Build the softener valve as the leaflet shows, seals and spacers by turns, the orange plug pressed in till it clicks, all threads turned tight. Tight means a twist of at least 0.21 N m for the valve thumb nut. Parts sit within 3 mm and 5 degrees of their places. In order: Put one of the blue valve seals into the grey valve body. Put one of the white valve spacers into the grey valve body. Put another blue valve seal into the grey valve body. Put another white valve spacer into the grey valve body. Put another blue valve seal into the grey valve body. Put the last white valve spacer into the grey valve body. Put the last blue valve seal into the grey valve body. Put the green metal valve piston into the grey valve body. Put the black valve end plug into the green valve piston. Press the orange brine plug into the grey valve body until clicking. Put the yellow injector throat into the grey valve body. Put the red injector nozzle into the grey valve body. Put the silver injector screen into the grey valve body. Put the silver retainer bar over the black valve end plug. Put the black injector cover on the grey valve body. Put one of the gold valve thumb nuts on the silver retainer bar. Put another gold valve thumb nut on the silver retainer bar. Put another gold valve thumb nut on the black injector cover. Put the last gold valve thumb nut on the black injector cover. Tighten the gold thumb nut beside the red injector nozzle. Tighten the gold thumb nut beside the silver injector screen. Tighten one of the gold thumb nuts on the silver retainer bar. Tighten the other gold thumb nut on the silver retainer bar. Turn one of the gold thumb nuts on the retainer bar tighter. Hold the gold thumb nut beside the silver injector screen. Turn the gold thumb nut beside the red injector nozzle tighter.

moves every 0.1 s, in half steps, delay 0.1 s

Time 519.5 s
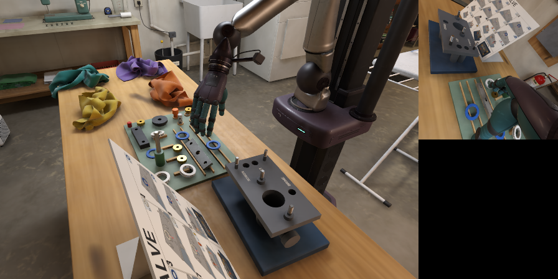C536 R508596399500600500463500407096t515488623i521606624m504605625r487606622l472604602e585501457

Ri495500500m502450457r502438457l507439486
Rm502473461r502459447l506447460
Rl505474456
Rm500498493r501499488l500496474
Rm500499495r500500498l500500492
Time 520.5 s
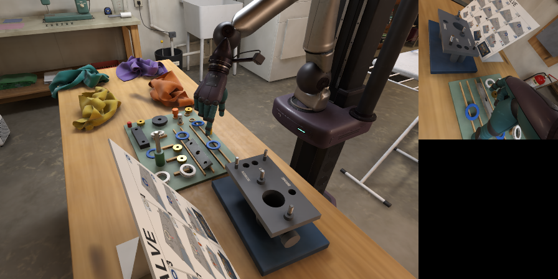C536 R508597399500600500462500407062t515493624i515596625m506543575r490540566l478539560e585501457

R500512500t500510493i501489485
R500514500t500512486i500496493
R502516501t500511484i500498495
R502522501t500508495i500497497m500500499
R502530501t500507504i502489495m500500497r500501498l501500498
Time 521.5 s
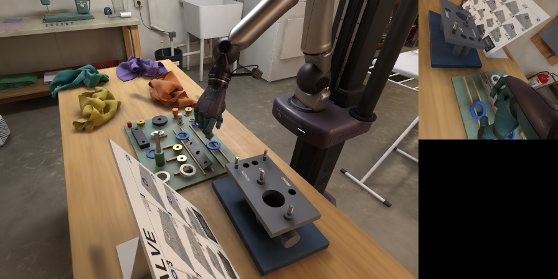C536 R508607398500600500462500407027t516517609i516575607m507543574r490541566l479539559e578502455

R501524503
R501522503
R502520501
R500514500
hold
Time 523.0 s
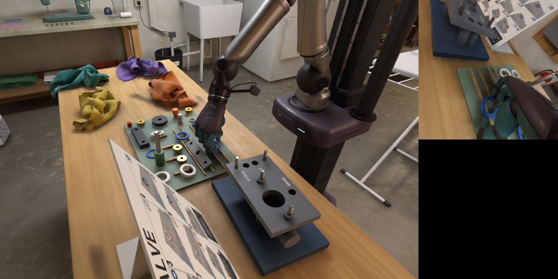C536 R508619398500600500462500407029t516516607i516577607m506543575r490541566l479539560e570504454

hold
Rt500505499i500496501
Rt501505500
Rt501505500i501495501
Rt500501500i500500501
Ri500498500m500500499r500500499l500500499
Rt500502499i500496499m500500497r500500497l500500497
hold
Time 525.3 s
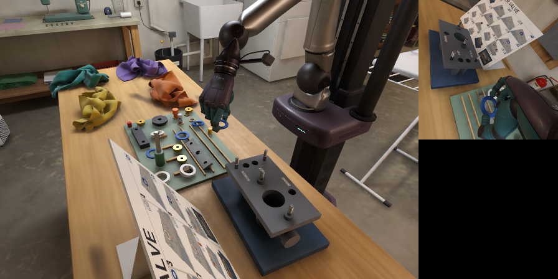C536 R513593387501600499463500407023t516520606i516574607m506544565r490541558l478541553e586501456

R554478380497500496500
R555480378
R556478380497500496500
R557480379
R556480380496500498500
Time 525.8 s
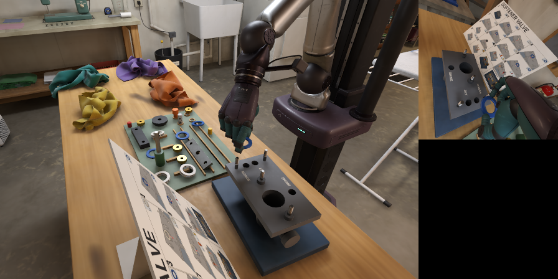C536 R524588362503600499463500407023t516520606i516574607m506544565r490541558l478541553e583502450

R556486380496500498500
R553496386496500498500
R543526407497500496500
R530554437
R516566468496500498500
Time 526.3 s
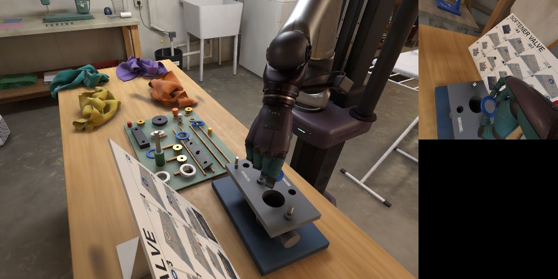C536 R537589334506600498463500407023t516520606i516574607m506544565r490541558l478541553e579505437

R508558488
R503536499
R501516503
hold
hold
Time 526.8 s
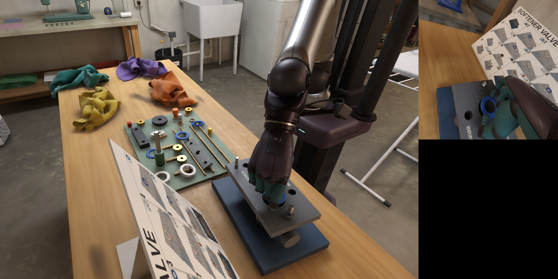C536 R538598331506600496463499407023t516520606i516574607m506544565r490541558l478541553e576508432

hold
R501502503
R501506503498500499500
R501508503
R501506503
R501504503
hold
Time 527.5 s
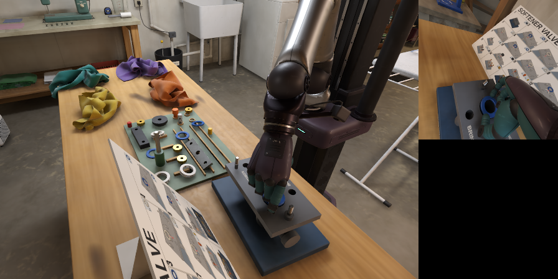C536 R538600331506600496463498407023t516520606i516574607m506544565r490541558l478541553e575508431

hold
Rt500501500i500498499
Rt500500501i500499500
Rt499498500i500502500
Rt499496500i500504500
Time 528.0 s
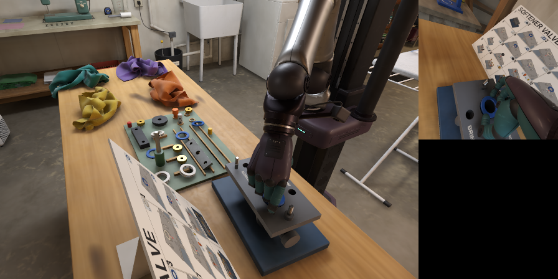C536 R538600331507600496463498407023t516520606i516574607m506544565r490541558l478541553e575508431

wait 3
Rt500497500
hold
hold
R499472506t501497500
R492446512
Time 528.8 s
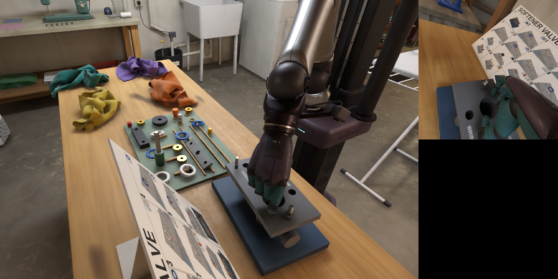C536 R538600331506600496463498407028t515518606i516578607m506544565r490541558l478541553e575508431

R468432536496500500500m500500502r500500502l500500502
R444444566494500499500t500500499m500500506l501498503e504484549
R422470588494500499500t500501500m500500506r500499506l501498503e493486555
R413492597492500498500m500500506l500498503e484492550
R409508600495500497500m500500504r500499504l500500502e475498545
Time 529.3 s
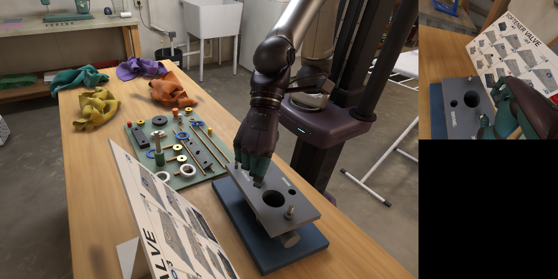C536 R531590338507600494463496407030t516516607i516578607m506543569r490541560l479540555e576505440

R408512601493500496500l500500502
R410512602493500496500r500500502
R410512602492500498500m500500501l500500502
R410512602494500499500
R408512601494500499500
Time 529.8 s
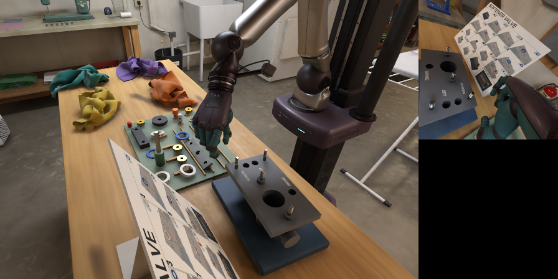C536 R509592362509599488463492408029t516517607i516578607m506543574r491540566l479539559e570505450

R408512601495500497500
R408512601493502496500
R410512602493502496500
R410512602492500498500
R410514602494500499500
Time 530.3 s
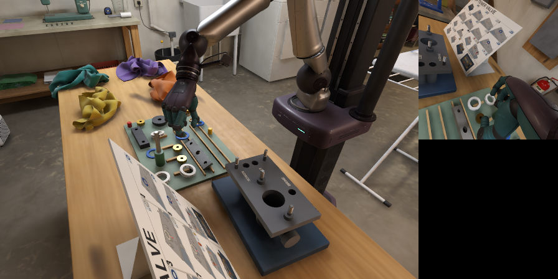C536 R488595384511598482462488408029t516517607i516578607m506543574r490540566l478539559e560508457

R409514600494500499500
R412520599495500497500
R415530596493500496500
R432552577492500498500
R451570556494502499500
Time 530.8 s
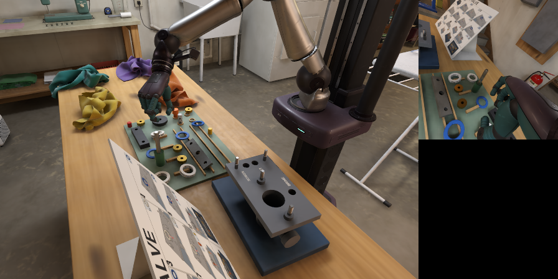C536 R470598404512597478462484409029t516517607i516578607m506543574r490540566l478539559e546516465

R476574530
R491564513
R500540504500500500500
R503518499
hold
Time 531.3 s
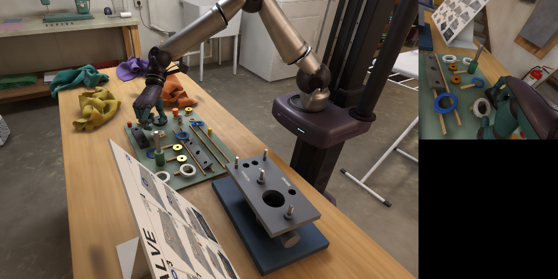C536 R462613413513596475461481410029t516517607i516578607m506543574r490540566l478539559e537525470

hold
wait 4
R501498498
hold
hold
hold
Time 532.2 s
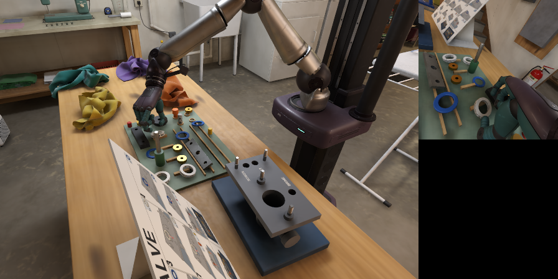C536 R462614413513596475461482410029t516517607i516578607m506543574r490540566l478539559e536525469

R505512498499500502500
R507524495e492506494
R508532493
R506526492
R504516497
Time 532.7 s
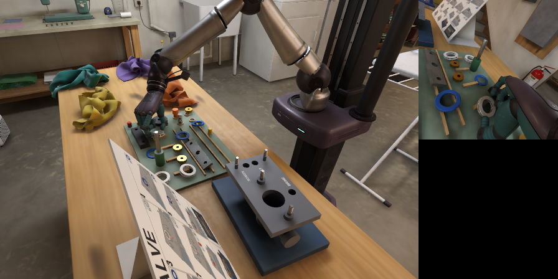C536 R462618412513596474461481410029t516517607i516578607m506543574r490540566l478539559e535526469

R503506499
hold
Rt500499500
hold
Rt501505500i500495500
hold
Ri500495500
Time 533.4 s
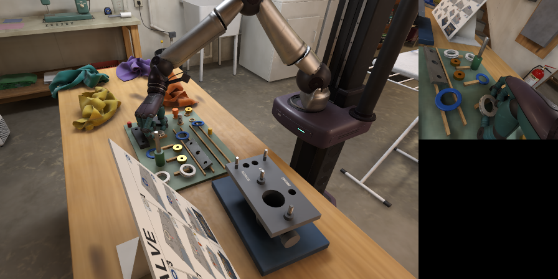C536 R463619411512596475461481410028t516517607i516577607m506543574r491540566l478539559e535526469

Rt499500500i500499500
Rt500503499i501497499m500500497r500500498l501501498
Rr500500497
Rt500504499i501496499m500500497l501500497
Rm500500497r500500497l500500498
Rm500500497r500500497l500500498
Ri500496499m500500497l500500498
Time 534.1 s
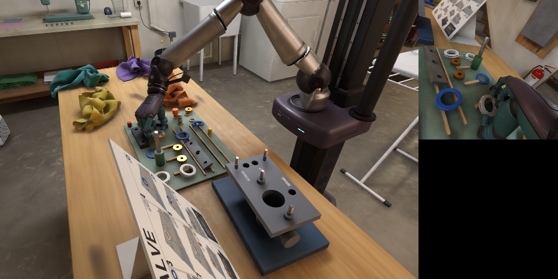C536 R463619411512596474461481410025t516519606i517575607m506543570r491540562l479539556e534527469

Rm500500497r499500497l500501498
hold
R502496501m500500497r500501498l500501498
R502478501
R502454501
R510422494502500501500m500501499r499501499
R521404481504500502500
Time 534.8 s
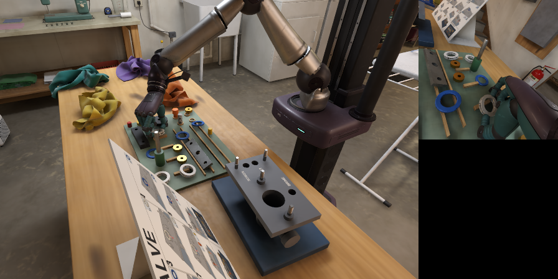C536 R463616411513596474461481410025t516519606i516575607m506544565r490541558l479541553e536525469

R545412456505500503500
R567432431507500504500
R582454414507500504500
R587466408509500505500
R590474407509500505500
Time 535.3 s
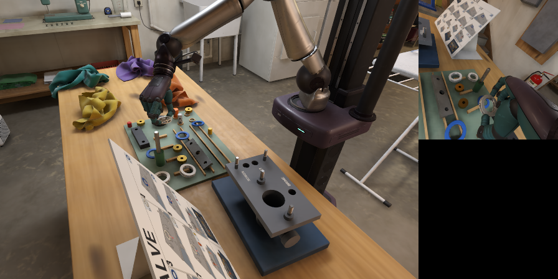C536 R473599401510597478462484409025t516520606i516575607m506544564r490541558l478541553e549514463

R591476405507500504500
R591476405507500504500
R588476406507500504500
R588476406507500504500
R587476408507500504500
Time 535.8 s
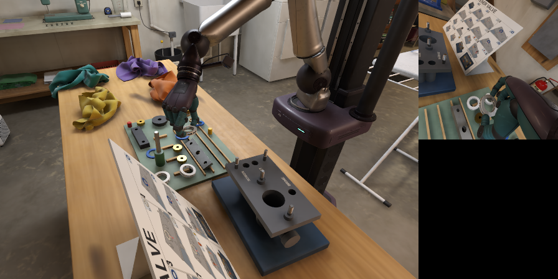C536 R492594380508599485462489408025t516520606i516575607m506544564r490541558l478541553e563507455

R590476407509500505500
R590474407509500505500
R590474407507498504500
R587474408507500504500
R587474408506500505500
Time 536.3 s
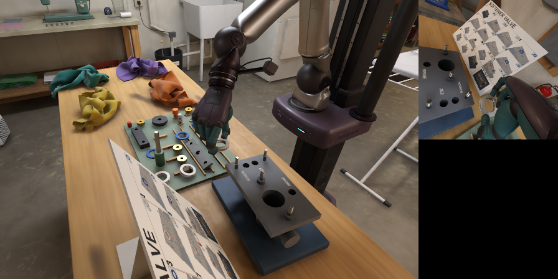C536 R512589358505600491462494408025t516520606i516575607m506544564r490541558l478541553e573504448

R588476406506500505500
R589484408507500504500
R585498413507500504500
R567526431507500504500
R547552452505500503500
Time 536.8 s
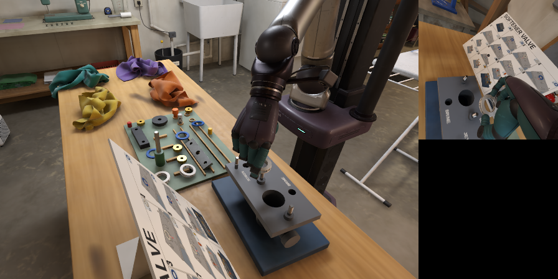C536 R529585339502600497463497407025t516520606i516575607m506544564r490541558l478541553e578505439

R525564477504500502500
R511558492
R504536502
hold
hold
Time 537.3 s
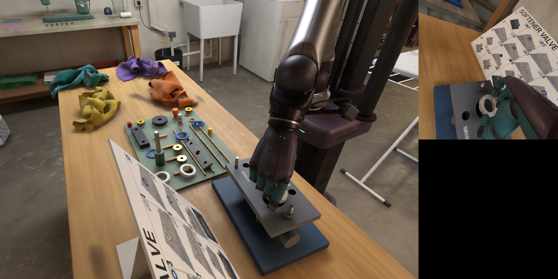C536 R537597331500600500463500407025t516520606i516575607m506544564r490541558l478541553e578507431

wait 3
R500498504
hold
R500498504
hold
hold
R500506504498500499500
